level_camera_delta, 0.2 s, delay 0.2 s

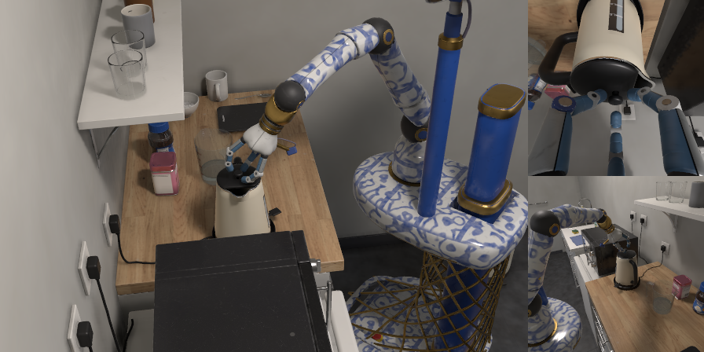R -103 1042 1387, -53 85 -4, -36 -26 -90, 35, tips 0 -24 146, 23 13 147, -22 13 146. Camera 1290, -2 61 79, 100 4 0

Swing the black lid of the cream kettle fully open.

R497505499500501500486t500508500i494497500m506497500
